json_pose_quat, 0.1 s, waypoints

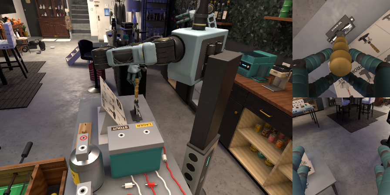R 434 -399 638, 83 44 -35, 45 -89 -7, 112, tips 19 -66 131, 19 66 131, -19 66 131, -19 -66 131. L 406 83 266, 0 0 -100, -26 97 0, 21, tips 19 17 130, 19 -19 131, -19 -6 127, -19 6 127. Base. Camera -352 790 735, 59 -65 -49, -72 -69 4
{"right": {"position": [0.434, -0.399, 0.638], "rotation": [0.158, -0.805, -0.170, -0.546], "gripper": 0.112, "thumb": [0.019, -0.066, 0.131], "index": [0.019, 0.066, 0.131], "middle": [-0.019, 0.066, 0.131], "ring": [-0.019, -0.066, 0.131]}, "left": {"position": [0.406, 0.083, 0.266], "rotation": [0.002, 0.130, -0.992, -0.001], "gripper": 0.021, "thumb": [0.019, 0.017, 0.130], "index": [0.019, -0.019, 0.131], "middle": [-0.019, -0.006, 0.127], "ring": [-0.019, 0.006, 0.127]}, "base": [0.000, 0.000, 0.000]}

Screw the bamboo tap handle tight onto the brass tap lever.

{"right": {"position": [0.433, -0.399, 0.637], "rotation": [0.158, -0.805, -0.170, -0.547]}, "left": {"position": [0.406, 0.071, 0.266], "rotation": [0.002, -0.179, -0.984, -0.002], "gripper": 0.007, "thumb": [0.019, 0.004, 0.125], "index": [0.019, 0.002, 0.122], "middle": [-0.019, 0.003, 0.122], "ring": [-0.019, -0.003, 0.122]}}
